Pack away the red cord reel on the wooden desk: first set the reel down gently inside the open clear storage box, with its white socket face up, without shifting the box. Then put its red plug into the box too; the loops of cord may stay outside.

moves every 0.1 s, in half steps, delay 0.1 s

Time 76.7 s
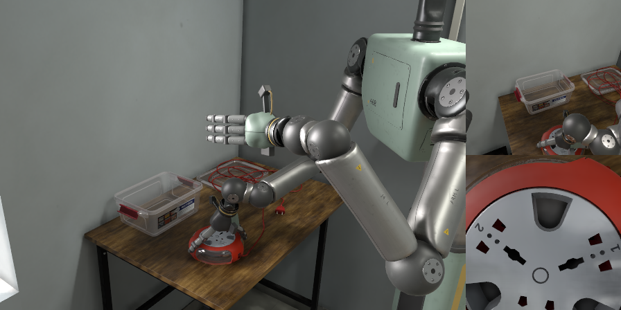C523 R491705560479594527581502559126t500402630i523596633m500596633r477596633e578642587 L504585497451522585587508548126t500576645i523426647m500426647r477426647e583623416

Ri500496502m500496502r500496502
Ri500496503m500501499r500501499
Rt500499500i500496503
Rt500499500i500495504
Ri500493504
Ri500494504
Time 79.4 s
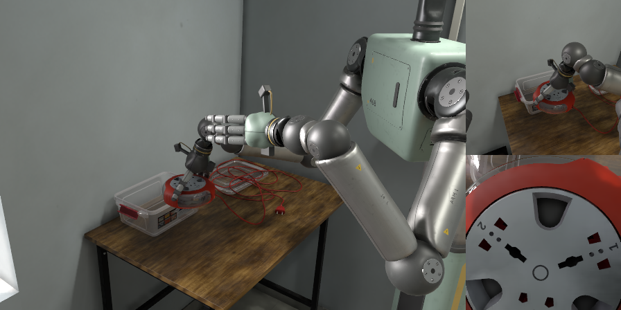C523 R463669591468594510535502594126t500406633i523585640m500590636r477590636e567637585 L504585497451522584587508548126t500576645i523426647m500426647r477426647e583623416

R430502576502476502500
R432502574502478502500
R436506568500482502500
R441508561500486502500
R457510547502492502500t500542516m500476510
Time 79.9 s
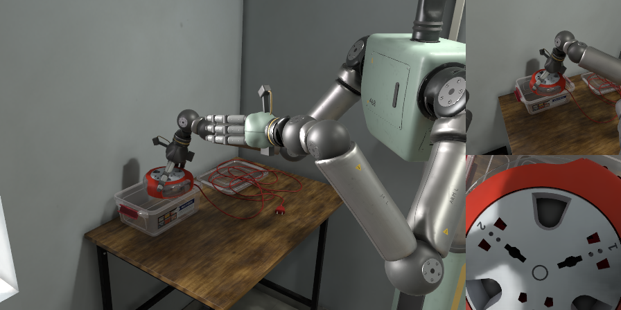C523 R444672611466594502515503599126t500406633i523585640m500590636r477589636e549626585 L504585497451522584587508548126t500576645i523426647m500426647r477426647e583623416

R474508532
R489502515
hold
R502494500
hold
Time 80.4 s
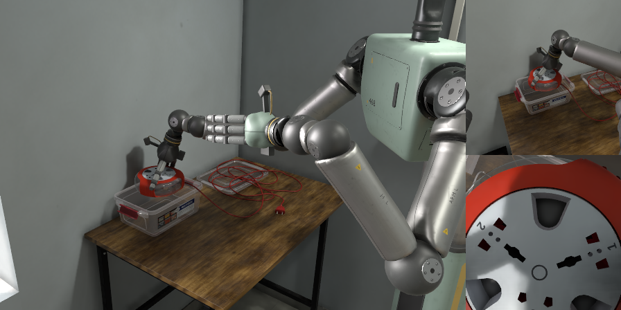C523 R439674617466594502513502599126t500405633i523584640m500589636r477589636e545623587 L504585497451522584587508548126t500576645i523426647m500426647r477426647e583623416

hold
hold
R504494500
hold
R504494500
hold
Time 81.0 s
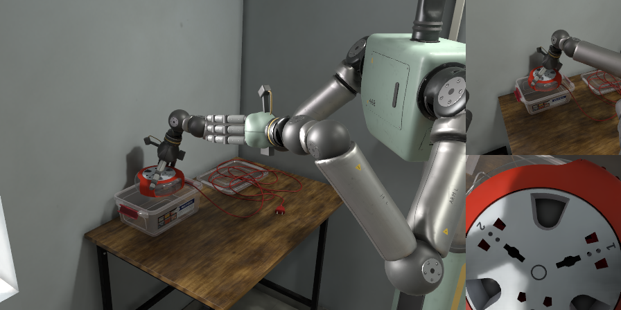C523 R439674617466594503513502599126t500405633i523584640m500589637r477589637e545623587 L504585497451522584587508548126t500576645i523426647m500426647r477426647e583623416

hold
R502514502
R502534502502498500500
R504554500t500548513i500475508m500477509r500478509
R504568500500500500500t500552499i500469500m500468506r500467507
R504566498t500487497i500506498m500497501r500495501
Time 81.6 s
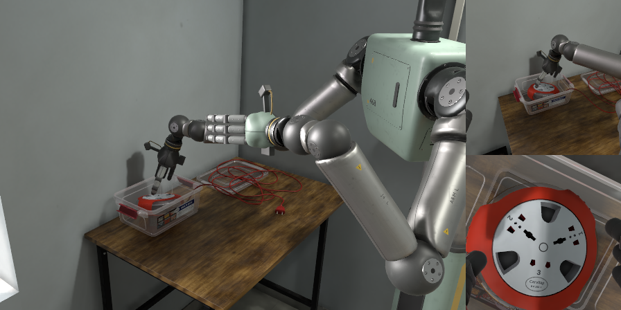C523 R439683617466594503512501599099t500448649i523557649m500565647r477567646e545622587 L504585497451522584587508548126t500576645i523426647m500426647r477426647e583623416

R504538498t500478496i500509497m500499499r500498499
Rt500471496i500513497m500505497r500504497
Rt500488496i500502498m500501498
Rt500500497i500498499m500497499r500496499
R502498500t500506499i500496500m500496500r500495500
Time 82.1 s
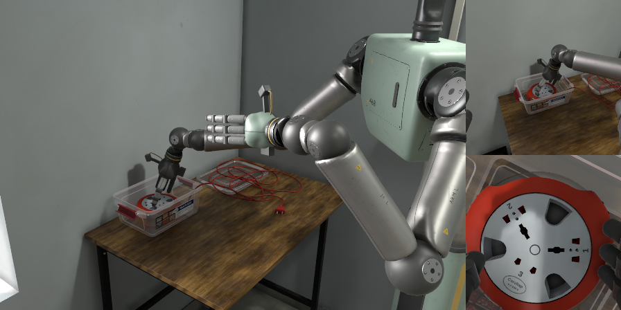C523 R439690617466594503513502599103t500436646i523558647m500558647r477557646e545622587 L504585497451522584587508548126t500576645i523426647m500426647r477426647e583623416

Rt500508499i500496500m500495500r500494500
Ri500495500m500495500r500494500
Ri500496500m500495500r500494500
Rt500502500i500495500m500495500r500494500
Rt500503500i500495500m500495500r500494500
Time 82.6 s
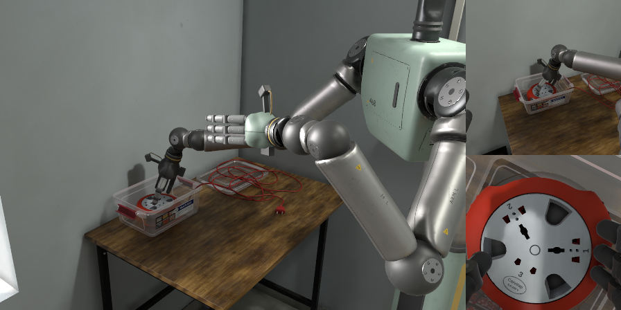C523 R439690617466594503513502599089t500445645i523553647m500551646r477549646e544622587 L504585497451522584587508548126t500576645i523426647m500426647r477426647e583623416

Rt500503500i500495500m500495500r500494500
Rt500505500i500495500m500495500r500494500
Rt500505500i500495500m500495500r500495500
Rt500505500i500495500m500495500r500495500
Rt500505500i500495500m500495500r500495500
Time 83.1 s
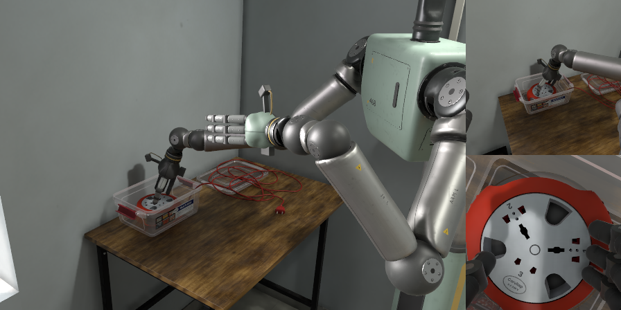C523 R439690617466594503513502599078t500449645i523546647m500544646r477541646e544622587 L504585497451522584587508548126t500576645i523426647m500426647r477426647e583623416

Rt500505500i500495500m500495500r500495500
Rt500505500i500495500m500495500r500495500
Rt500505500i500495500m500495500r500495500
Rt500505500i500495500m500495500r500495500
Rt500505500i500495500m500495500r500495500
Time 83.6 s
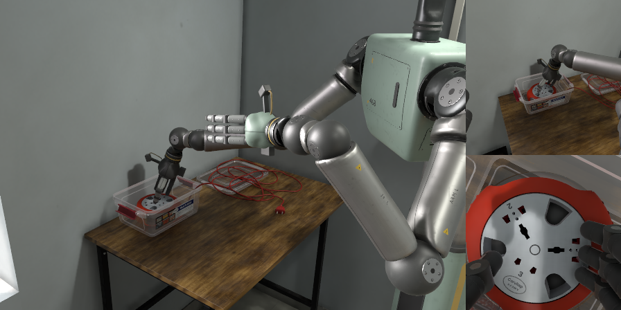C523 R439690617466594503513502599065t500455645i523539647m500538646r477535646e544622587 L504585497451522584587508548126t500576645i523426647m500426647r477426647e583623416

Rt500505500i500495500m500495500r500495500
Rt500505500i500495500m500495500r500495500
Rt500505500i500495500m500495500r500495500
Rt500505500i500495500m500495500r500495500
Rt500505500i500495500m500495500r500495500
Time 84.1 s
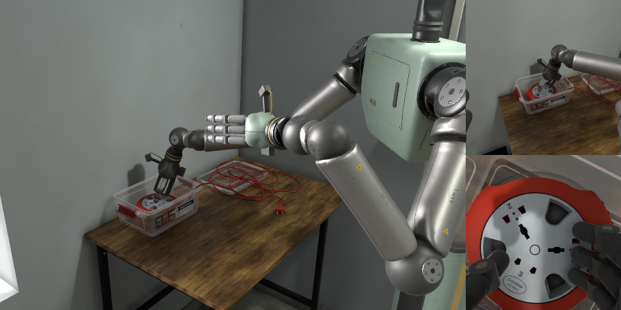C523 R439690617466594503513502599052t500461645i523532647m500531647r477528646e544622587 L504585497451522584587508548126t500576645i523426647m500426647r477426647e583623416

Rt500505500i500495500m500495500r500496500
Rt500505500i500495500m500495500r500495500
Rt500505500i500495500m500495500r500496500
Rt500505500i500495500m500495500r500496500
Rt500505500i500495500m500495500r500496500
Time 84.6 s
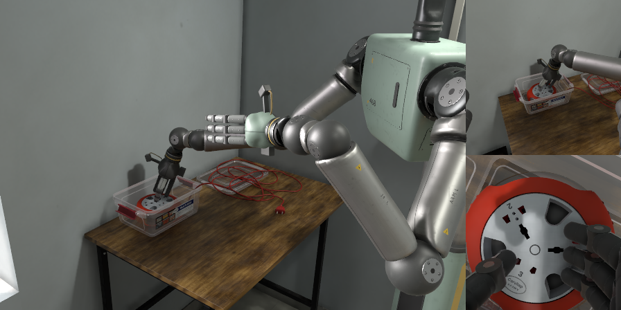C523 R439690617466594503513502599038t500468645i523525647m500524647r477521646e544622587 L504585497451522584587508548126t500576645i523426647m500426647r477426647e583623416

Rt500505500i500495500m500495500r500496500
Rt500505500i500495500m500495500r500496500
Rt500505500i500495500m500495500r500496500
Rt500505500i500495500m500495500r500496500
Rt500505500i500495500m500495500r500496500
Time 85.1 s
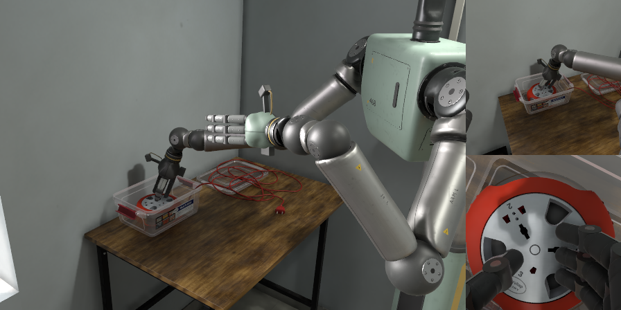C523 R439690617466594503513502599025t500474645i523518647m500517647r477516646e544622587 L504585497451522584587508548126t500576645i523426647m500426647r477426647e583623416

Rt500505500i500495500m500495500r500496500
Rt500505500i500495500m500495500r500496500
Rt500505500i500495500m500495500r500496500
Rt500505500i500495500m500495500r500495500
Rt500505500i500494500m500495500r500495500
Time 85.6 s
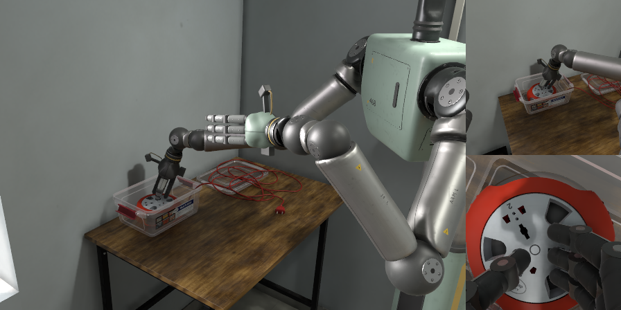C523 R439690617466594503513502599012t500481645i523511647m500510647r477510646e544622587 L504585497451522584587508548126t500576645i523426647m500426647r477426647e583623416

Rt500505500i500494500m500495500r500495500
Rt500505500i500495500m500496500r500496500
Ri500499500m500500499r500499500
Rt500499500i500509500m500509500r500509500
Rt500494500i500512499m500509499
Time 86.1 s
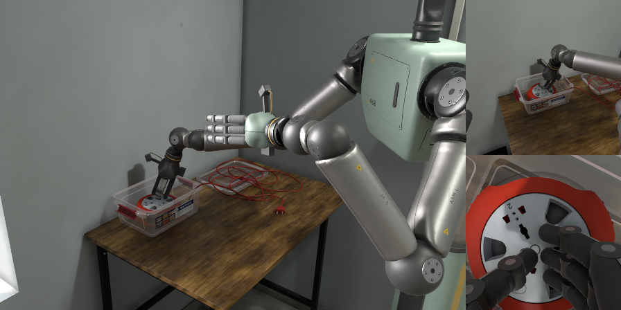C523 R439690617466594503513502599001t500487645i523506647m500505646r477505647e544622587 L504585497451522584587508548126t500576645i523426647m500426647r477426647e583623416

Rt500490500m500510500r500509499
Rt500488500i500510500m500511500r500511500
Rt500487500i500512500m500512500r500512500
Rt500487500i500513501m500513501r500513501
Rt500487500i500513501m500514501r500514501
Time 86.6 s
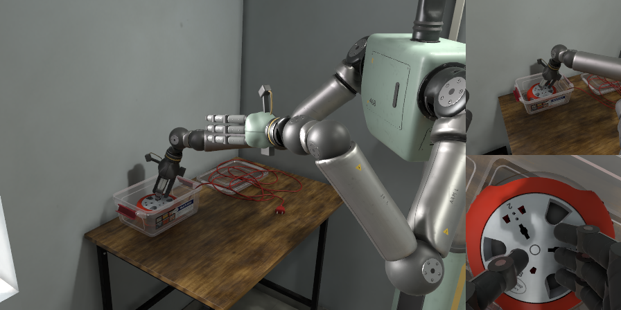C523 R439690617466594503513502599029t500474645i523522646m500521646r477521646e544622587 L504585497451522584587508548126t500576645i523426647m500426647r477426647e583623416

Rt500487500i500515500m500515500r500515500
Rt500487500i500515500m500515500r500515500
Rt500487500i500514500m500515500r500515500
Rt500487500i500513500m500514500r500514500
R502498498500502500500t500487500i500513500m500513500r500513500
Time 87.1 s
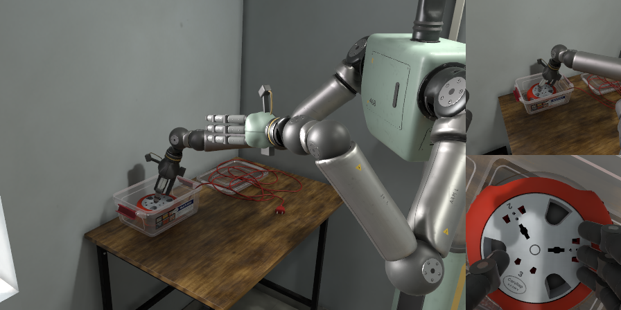C523 R439690617466594503513502599067t500457645i523542647m500542647r477542647e544622587 L504585497451522584587508548126t500576645i523426647m500426647r477426647e583623416

R500498496500504502500t500488500i500512500m500512500r500513500
R500498496500506502500t500488500i500512500m500512500r500512500
Rt500488500i500512500m500512500r500512500
R500498498500504500500t500487499i500512499m500510499r500512499
R500498498500504500500t500488500i500512499m500508500r500511499
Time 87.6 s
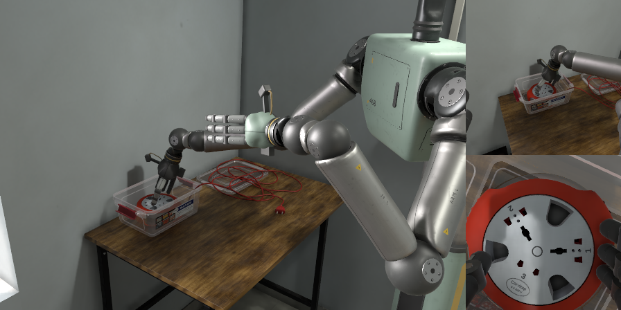C523 R438690617465594504516502599102t500440646i523560647m500560647r477560647e544622586 L504585497451522584587508548126t500576645i523426647m500426647r477426647e583623416

R500498498500504500500t500486499i500511499m500511499r500508500
R500498496500504502500t500486498i500511498m500513498r500508499
R500498496500504502500t500489497i500511496m500514496r500512496
R502498498500504500500t500489495i500512494m500513494r500514494
R502498498500504500500t500490494i500512493m500513493r500514493
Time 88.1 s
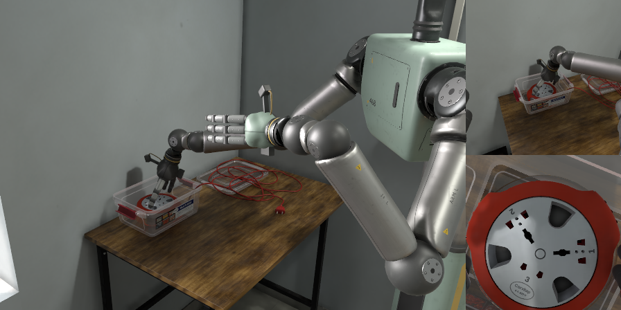C523 R438690616465594505520502598126t500423644i523577644m500577644r477576645e544621586 L504585497451522584587508548126t500576645i523426647m500426647r477426647e583623416

R500498496500504502500t500486491i500511493m500510493r500511493
R500498496500504502500t500486490i500513491m500513491r500512491
R500498496502504500500t500484488i500514491m500513491r500514491
R500498496502504500500t500486488i500513491m500514491r500512492
R502498498500504500500i500508495r500508495
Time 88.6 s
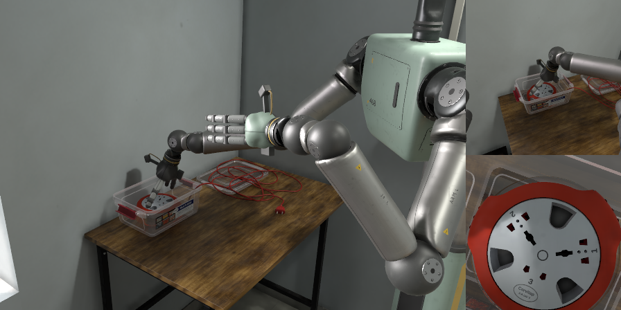C523 R437691615465593507524502597126t500408634i523593634m500593634r477593635e543621585 L504585497451522584587508548126t500576645i523426647m500426647r477426647e583623416

Ri500504497r500505497
Rr500503498
Ri500501499
hold
R502512500
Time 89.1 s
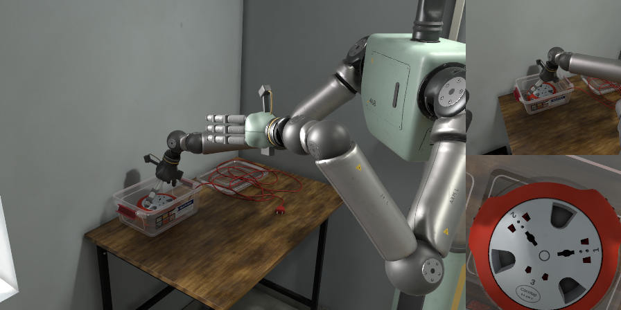C523 R437691615465593508525502597126t500398625i523601630m500603628r477602629e543621585 L504585497451522584587508548126t500576645i523426647m500426647r477426647e583623416

R502534500
R502544502
R502544502500498502500
R502536500
R504526500
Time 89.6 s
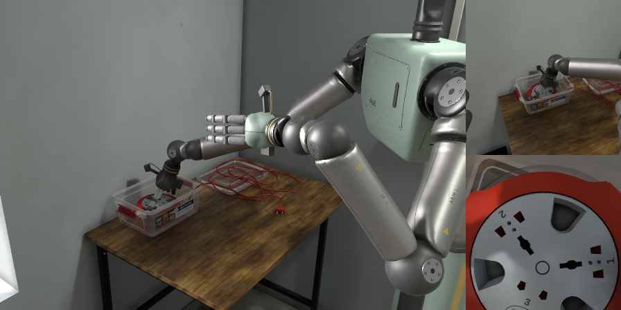C523 R436702615464593507524502597126t500398625i523601630m500603628r477602629e540617587 L504585497451522584587508548126t500576645i523426647m500426647r477426647e583623416

R504514500
hold
hold
Rt500500501i500499501m500499501
Rt500504504i500495503m500495503r500496503
Rt500505505i500494504m500494504r500495504
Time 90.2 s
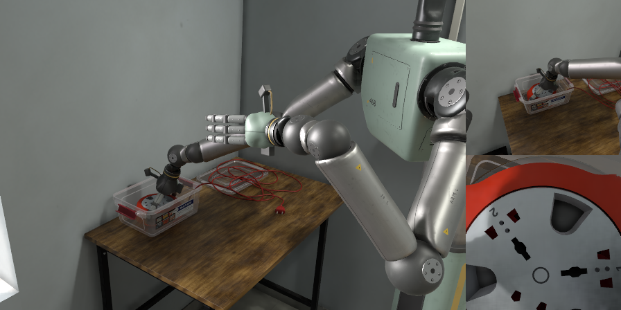C523 R436704615464593507524502597126t500397625i523601630m500602629r477602629e538615588 L504585497451522584587508548126t500576645i523426647m500426647r477426647e583623416

Rt500506505r500495503
Rt500506505i500495503m500494503r500496502
Rt500506505i500495503m500494503r500496502
Rt500505504m500495503r500495502
Rt500505504i500496503m500495504r500495503
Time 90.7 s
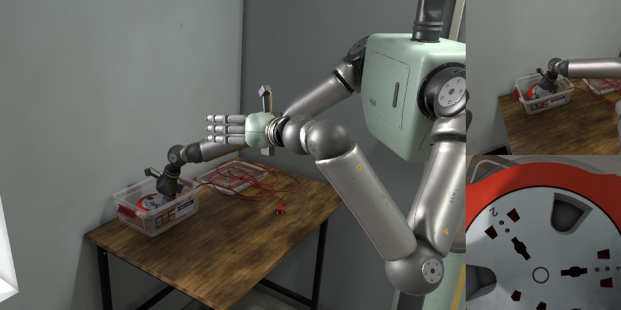C523 R436704615464593507524502597126t500405632i523593635m500593634r477595633e539615588 L504585497451522584587508548126t500576645i523426647m500426647r477426647e583623416

Rt500501500i500501499m500500501r500495503
Rt500502502m500499501r500499501
Rt500518510i500492504m500490505r500492505
Rt500536515i500482509m500480509r500483508
Rt500546516i500477511m500476511r500477511
Rt500545515
Rt500546515i500477510m500475511r500477510
hold
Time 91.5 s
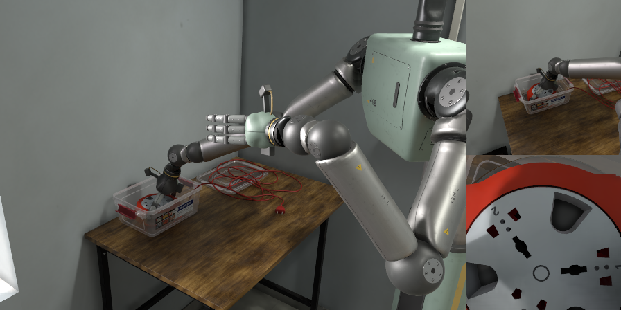C523 R436703615464593507524502597126t500409635i523590636m500591635r477590636e539615588 L504585497451522585587508548126t500576645i523426647m500426647r477426647e583623416

hold
R504486500
R504470500
R502454500
R504448500
R506452500
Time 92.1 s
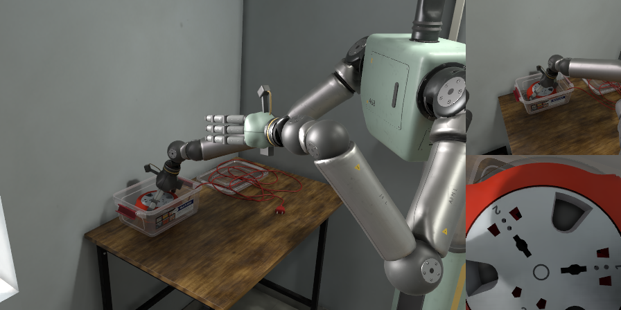C523 R437697615464593507524502597126t500410635i523590636m500591635r477590636e542620585 L504585498451522585587508548126t500576645i523426647m500426647r477426647e583623416

R504460500t500544514m500474511
R502476500
hold
hold
hold
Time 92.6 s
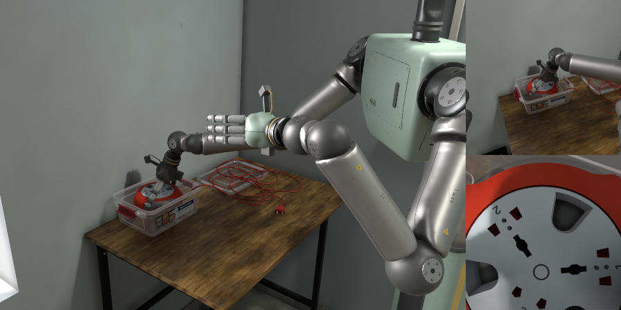C523 R437691615464593507524502597126t500409635i523590636m500591635r477590636e543621585 L504585497451522584587508548126t500576645i523426647m500426647r477426647e583623416

hold
hold
R504510500
R504526498500502500500t500543513i500476510m500473511
R502532498
